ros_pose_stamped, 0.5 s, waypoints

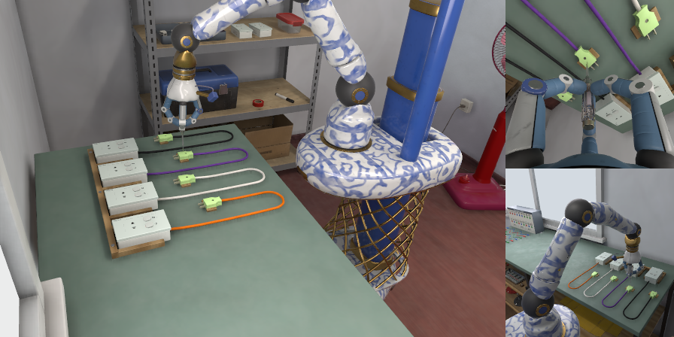R 548 -120 104, 8 0 -100, 97 25 8, 8, tips 0 -13 132, 9 5 131, -11 5 131. Base. Camera 831 964 686, -36 -76 -54, -92 40 5
pose: {position: {x: 0.5476, y: -0.1199, z: 0.1042}, orientation: {x: 0.612, y: 0.790, z: 0.024, w: 0.032}}
gripper: {position: 0.0079}
thumb: {thumb_x: 0.0000, thumb_y: -0.0134, thumb_z: 0.1318}
index: {index_x: 0.0093, index_y: 0.0046, index_z: 0.1314}
middle: {middle_x: -0.0109, middle_y: 0.0052, middle_z: 0.1313}
base: {forward: 0.0000, left: 0.0000, turn_left: 0.000}

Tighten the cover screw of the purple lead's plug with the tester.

pose: {position: {x: 0.5443, y: -0.1252, z: 0.1023}, orientation: {x: 0.305, y: 0.952, z: 0.033, w: 0.022}}
gripper: {position: 0.0000}
thumb: {thumb_x: -0.0010, thumb_y: 0.0025, thumb_z: 0.1213}
index: {index_x: -0.0017, index_y: -0.0044, index_z: 0.1205}
middle: {middle_x: 0.0091, middle_y: -0.0108, middle_z: 0.1093}
base: {forward: 0.0000, left: 0.0002, turn_left: 0.000}
